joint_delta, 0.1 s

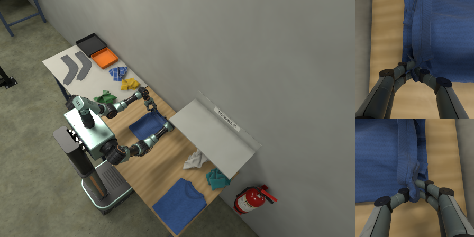R joints 35 -5 64 18 -88 2, 633 -111 66, 16 37 -91, 99 0 17, 0, tips 0 -7 142, 12 9 145, -12 10 145. L joints 35 -7 63 16 -87 1, 635 90 66, 17 -38 -91, -98 2 -19, 0, tips 0 6 145, 12 -7 148, -12 -7 147. Torso joints 761. Base. Camera -119 -812 1944, 40 32 -86, 75 -66 10

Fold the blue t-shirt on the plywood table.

R550500398493512507500t500525484i500477488m500479489 L549499401489514510500t500467477i500530483m500527484 B500500500
